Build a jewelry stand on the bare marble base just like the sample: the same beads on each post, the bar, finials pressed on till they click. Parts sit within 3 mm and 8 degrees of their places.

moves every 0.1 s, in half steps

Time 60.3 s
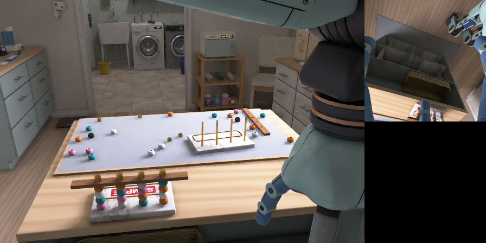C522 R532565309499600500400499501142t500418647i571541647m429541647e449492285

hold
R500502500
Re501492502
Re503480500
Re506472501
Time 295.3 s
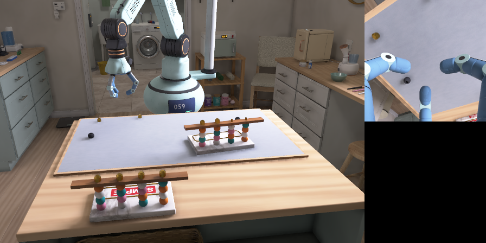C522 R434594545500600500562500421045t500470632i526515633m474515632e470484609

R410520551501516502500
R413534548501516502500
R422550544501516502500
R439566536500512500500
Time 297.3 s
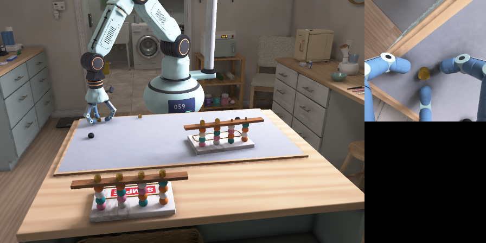C522 R409627559500600500548500412045t500470632i526515633m474515632e449499600

hold
Rt500503500i496497500m504497500
hold
Rt500506500i496498500m504497500
Rt500505500i496498500m504498500
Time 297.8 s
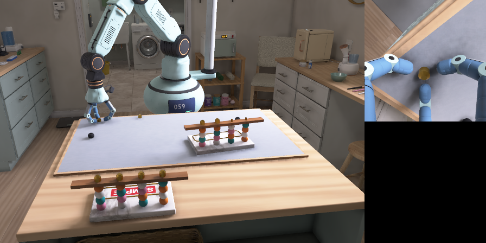C522 R409627559500600500548500412035t500474632i522513632m478512632e449499601

Ri496498500m504498500
Rt500503500i496498500m504498500
Rt500503500i496498500m504498500
Rt500503500i496498500m504498500
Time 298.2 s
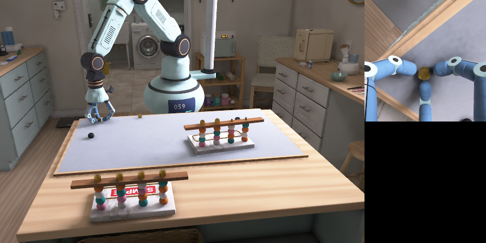C522 R409627559500600500548500412026t500478632i517510633m483510633e449499601

Rt500504500i496497500m504498500
Rt500504500i496497500m504498500
Rt500504500i496497500m504497500
Rt500504500i496498500m504497500
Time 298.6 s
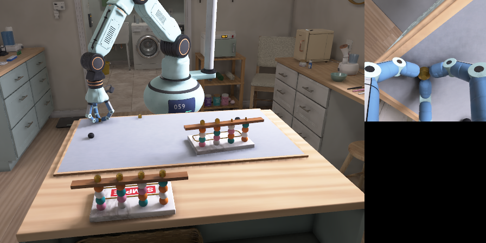C522 R409627559500600500548500412015t500483633i513507633m487507633e449499601

Rt500504500i495498500m504497500
Rt500499500i498499500m500500499
Rt500504497i493496495m507496495
Rt500510493i487492488m514492488
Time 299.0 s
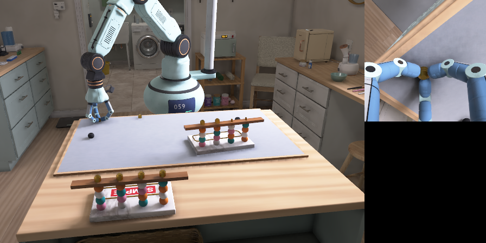C522 R409627559500600500548500412011t500484632i510506632m489506632e449499601

Rt500511493i487492488
Rt500509494i489493491m512493491
hold
hold
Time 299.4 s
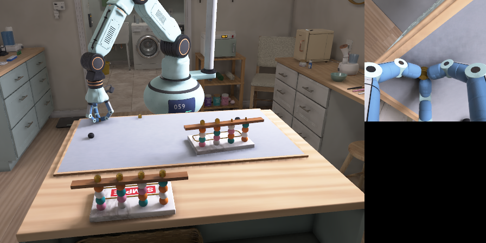C522 R409627559500600500548500412011t500485632i510506632m489506632e449499601

R503492498
R509474495
R526464487
R551462475500502500500
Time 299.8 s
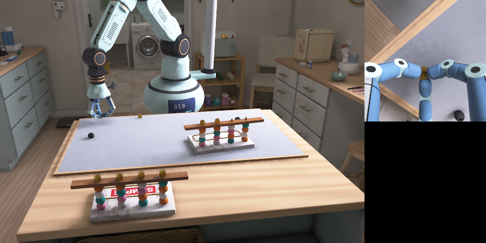C522 R413621557500600500548500412011t500485632i510506632m489506632e452496602

R574468464502504499500
R589476458500506497500
R594480454499506498500
R595482453499506498500
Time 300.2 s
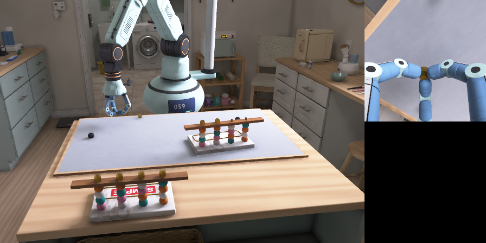C522 R432616547500600500544500410010t500485632i510506632m489506632e463492601

R595482453t500510493i487492489m514491489
R597480451500504500500t500509494i488493490m513492490
R595480453500506500500t500510493i487492489m513491489
R595480453500506497500t500510494i488493491m512492490
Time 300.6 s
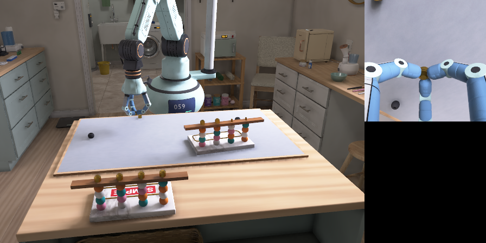C522 R454611537499600500541501409010t500485632i510506632m489506632e474491598

R595480455500506497500t500510493i487492489m513491488
R594482454499506498500t500512492i485491488m515490487
R595482453499506498500t500513491i484490486m517489485
R595480453499506498500t500512492i486491488m515490487
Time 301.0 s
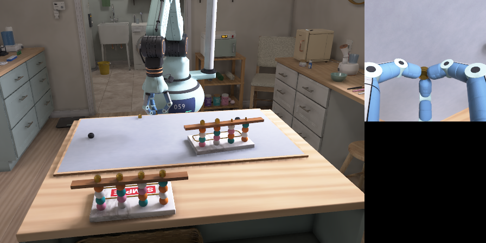C522 R475607527500600500536501407010t500485632i510506632m489506632e483492595

R594480454499504498500t500510494i488493491m512491490
R595482453500504497500t500509494i489493491
R594482454500506497500t500510493i487492489m513491489
R594480454499506498500t500512492i485491488m515490487
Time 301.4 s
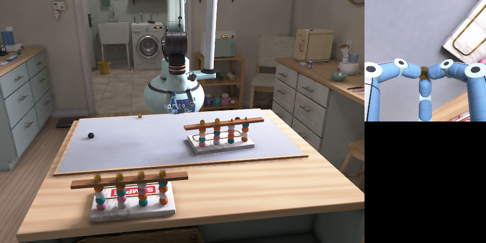C522 R495603516500600501532501405010t500485632i510506632m489506632e492495591

R596480454499506498500t500511493i486492489m514490488
R596482454499506498500t500510493i488492490m512491489
R594482454500504500500t500511493i486491489m514490488
R594482454500504500500t500510493i487492490m513491489
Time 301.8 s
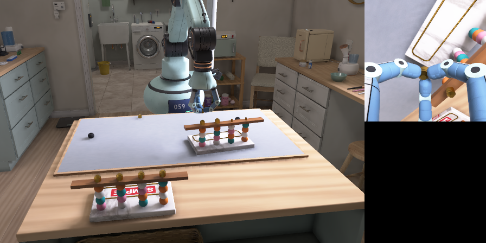C522 R516598506499600501529501404010t500485632i510506632m489506632e501502586

R592482455499506498500t500511493i486491489m514490488
R589482458499506498500t500512491i485491486m516489486
R579484461499504498500t500513491i484490486m516489485
R560488470499504498500
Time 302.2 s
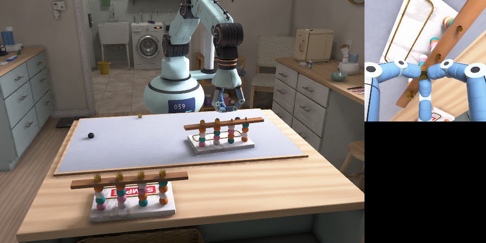C522 R535595497500600500525500403010t500485632i510506632m489506632e511513579

R541492481
R517498492t500512492i486491488m514489487
R503500498t500509494i489493491m511491490
hold
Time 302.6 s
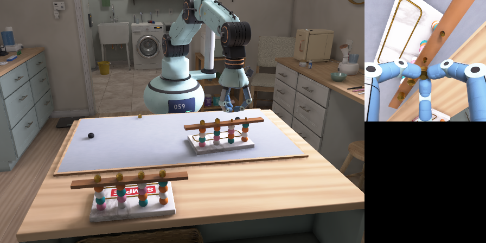C522 R538594495500600500524500403010t500485632i510506632m489506632e513518577

hold
R502512499505500503500
R502524499508500507500
R502526499
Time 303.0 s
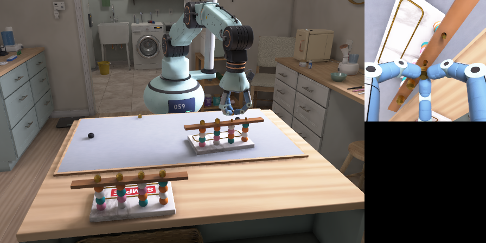C522 R539597495497600503524504403010t500485632i510506632m489506632e514522576

R502518499501500502500
R500512500
R498510501
R498510501
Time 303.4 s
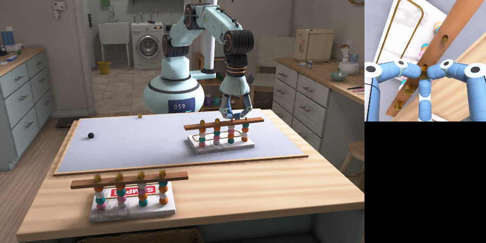C522 R539600495497600504524504403010t500485632i510506632m489506632e515524575

R500510500
R500510500
R500512500
R500512500
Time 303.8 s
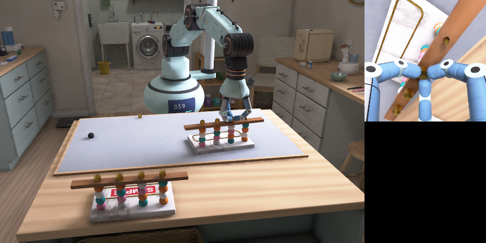C522 R539602495497600503524504403010t500485632i510506632m489506632e515524575

R500512500
R500516500t500511493i488492490m513490489
R500518500t500512492i486491488m514489487
R500518500t500514491i485490487m516489486
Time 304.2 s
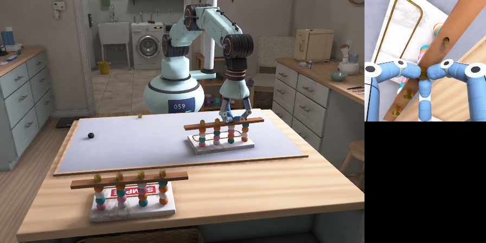C522 R539603495497600503524504403011t500484631i510505631m489506631e515524574

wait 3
R500508500t500512493i486491490m514489489
R500500500t500509495i490493493m511491492
R500494500t500508496i492494495m508492494
R500492500t500506496i494495496m506494495
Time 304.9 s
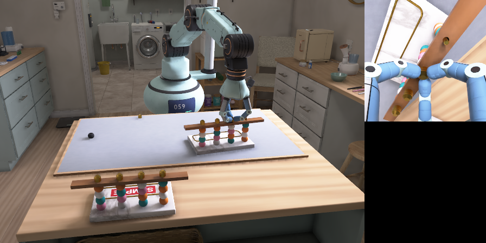C522 R539603495497600504524504403011t500484632i510505632m489506632e515525575

Rt500504498i498498498m503496497
hold
hold
Rt500503498i499499499m502498498
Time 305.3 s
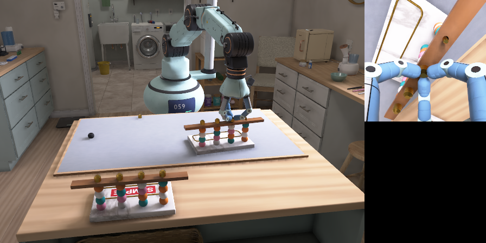C522 R539602495497600503524504403011t500484632i511505632m489505632e515524575

hold
Rm502499499
Rt500502498
Rt500501500i500499500m501500500
Rt500499500i501500500m499500500
Rt500497500i503502500m497502500
Rt500495500i505503500m495503500
Rt500486500i514509500m486509500
Ri513508501m488508501
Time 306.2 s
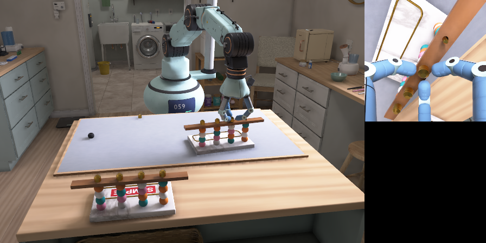C522 R539602495497600504524504403031t500475632i520511632m480510632e515524575

Rm491507501
R498498501t500498501
R489478509498500497500
R476458519493500495500
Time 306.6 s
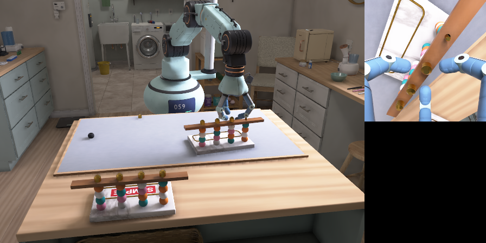C522 R537599496499600502524502403044t500470633i526514633m474515633e514521576

R454460539495500497500
R434476558
R420490566
R418498567
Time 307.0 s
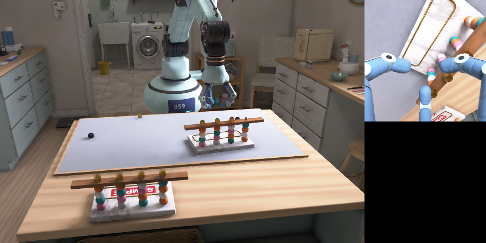C522 R522594509500600500524500403044t500470633i526514633m474515633e506502587

R417500569
R417498569
R418498567
R417500569
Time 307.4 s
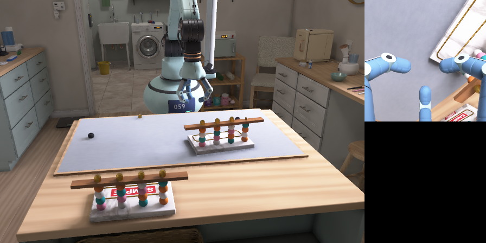C522 R504594524500600500524500403044t500470633i526514633m474515633e497490598

R417500569
R417500569
R417500569
R417500569
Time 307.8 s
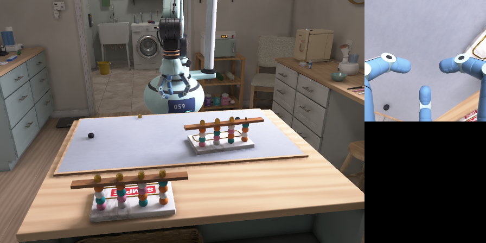C522 R485594539500600500524500403044t500470633i526514633m474515633e490482609

R417500569
R417502569
R417508566
R417516566
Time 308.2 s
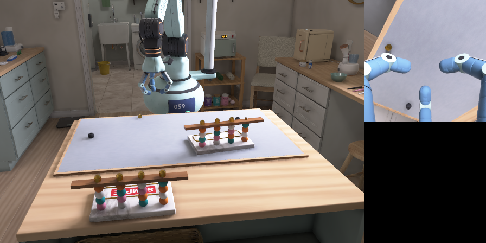C522 R467595554501600500524500403044t500470633i526515633m474515633e485477618

R420532563
R429548559
R442566546
R459576532
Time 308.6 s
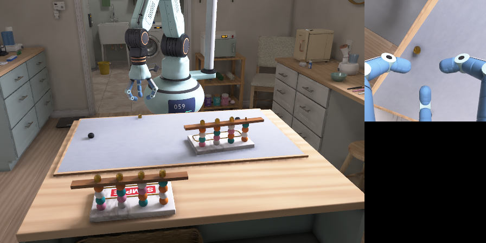C522 R453607566501600500524500403044t500470633i526515633m474515633e478478618

R476572519
R489558509
R495534504
hold
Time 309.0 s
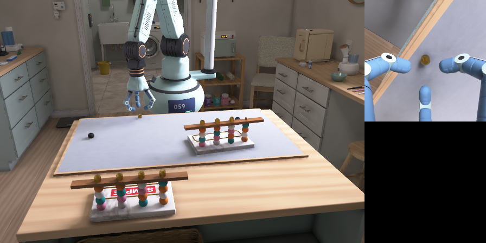C522 R450618568501600501524500403044t500470633i526515633m474515633e473483610

R500500500
hold
R502502499
R503514498
R503528498498500501500
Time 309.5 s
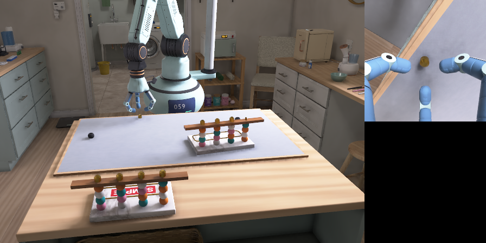C522 R451620567500600500524500403044t500470633i526515633m474515633e473483609

R502534499
R500534500
R500528500
R500516500
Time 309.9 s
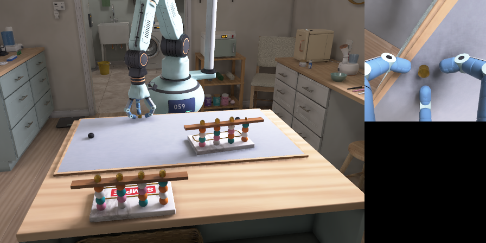C522 R451626567500600500524500403044t500470633i526515633m474515633e471487604

R500508500
hold
hold
Rt500502499i496498500m504498500
Ri495498500m504497500
